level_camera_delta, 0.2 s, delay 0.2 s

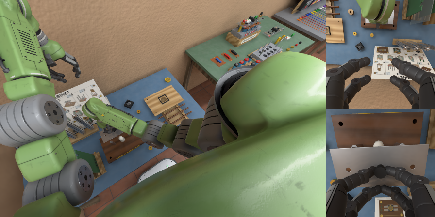R -313 760 274, -1 100 -1, -86 -1 -52, 11, tips 18 -13 145, 18 13 145, -18 6 143, -18 -5 142. L -397 409 381, 0 100 0, -83 0 -55, 36, tips 18 26 146, 18 -26 146, -18 -26 146, -18 26 146. Base. Camera 1669, 0 88 47, 100 0 0

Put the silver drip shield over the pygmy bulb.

R520533476500502500489t500515493i500478490m500487493r500513493 L501500500500500500501t500500500i500500500m500500500r500500500
